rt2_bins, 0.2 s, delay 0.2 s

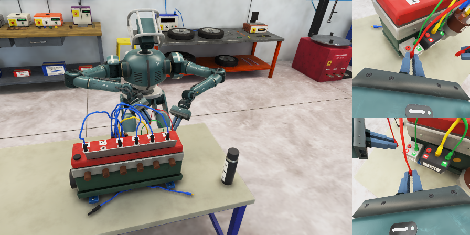R 493 -65 199, 55 47 -69, 64 -77 -1, 9. L 564 59 178, 55 -55 -63, -71 -71 0, 9. Base. Camera 1606 -260 954, -80 25 -54, 27 96 5

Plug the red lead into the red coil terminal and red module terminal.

0 154 127 127 134 118 108 255 138 121 128 124 124 138 255 128 128 128
